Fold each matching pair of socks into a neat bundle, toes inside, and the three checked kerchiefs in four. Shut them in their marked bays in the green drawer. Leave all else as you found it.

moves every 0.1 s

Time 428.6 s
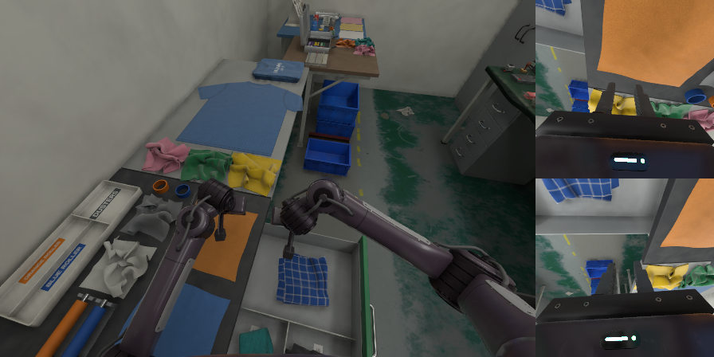C549 R517656343498588548401493509029e589604280 L473656352504591540400500510030e439627247 E500549

B488518566
B487520570
B486521573
B485521576
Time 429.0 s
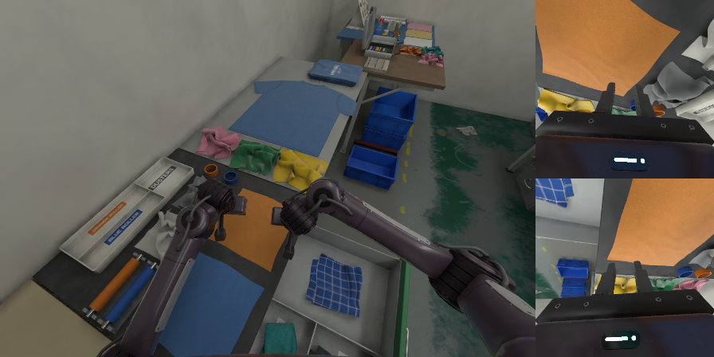C549 R517656343498588548401493509029e588604280 L473656352504591540400500510030e439627247 E500549

B485521579
B485522581
B484523582
B484523583
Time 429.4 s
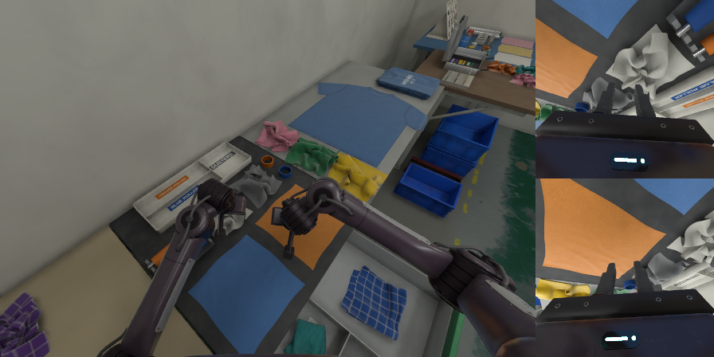C549 R517656343498588548401493509029e589604280 L473656352504591540400500510030e439627247 E500549

B484523584
B484524585
B484524584
B484523583
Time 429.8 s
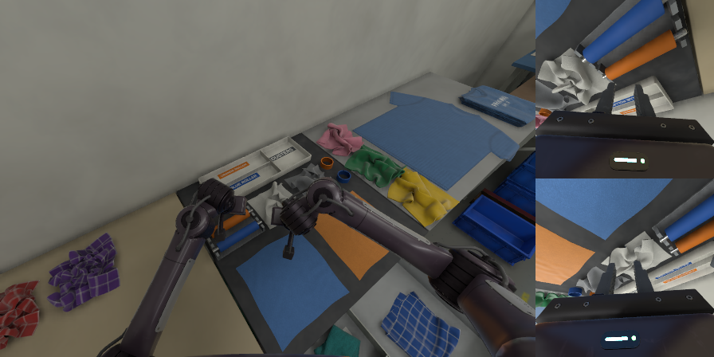C549 R517656343498588548401493509029e589604280 L473656352504591540400500510030e439627247 E500549

B484523582
B484522581
B485522579
B485521577
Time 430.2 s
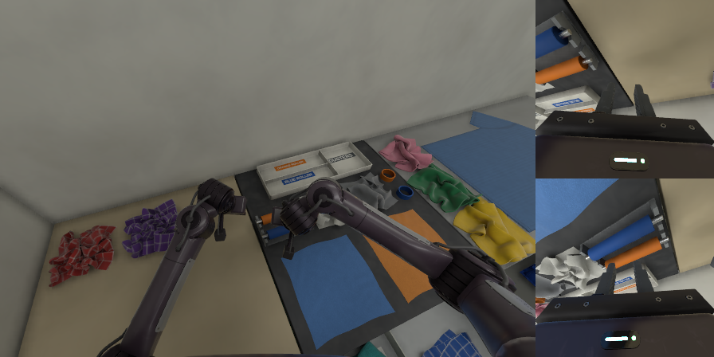C549 R517656343498588548401493509029e589604280 L473656352504591540400500510030e439627247 E500549

B486521574
B487520571
B488519567
B488517563
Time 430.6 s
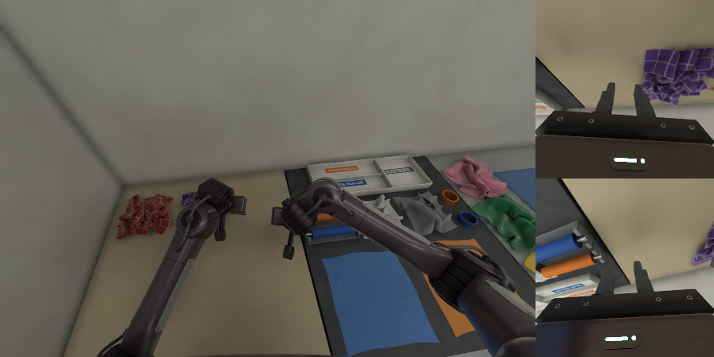C549 R517656343498588548401493509029e589604280 L473656352504591540400500510030e440627247 E500549

B489516559
B490516555
B491515550
B491513545
